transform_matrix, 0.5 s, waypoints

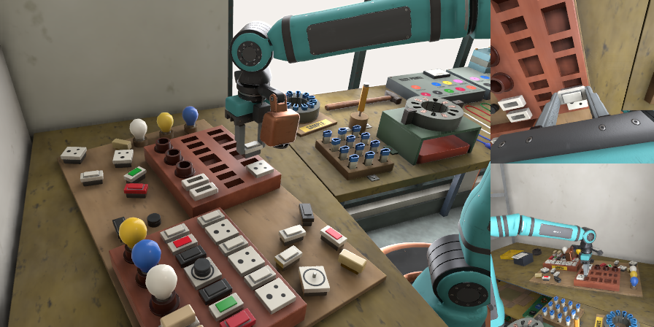R 527 -256 103, 0 1 -100, -95 -31 0, 47. Base. Camera 747 477 568, -23 -80 -56, -97 26 3
matrix: 0.312 -0.950 -0.002 0.527 -0.950 -0.312 0.010 -0.256 -0.010 -0.001 -1.000 0.103; gripper: 0.047
base: 0.000 0.000 0.000

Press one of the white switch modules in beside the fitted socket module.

matrix: 0.312 -0.950 -0.002 0.526 -0.950 -0.312 0.002 -0.262 -0.002 0.002 -1.000 0.084; gripper: 0.036
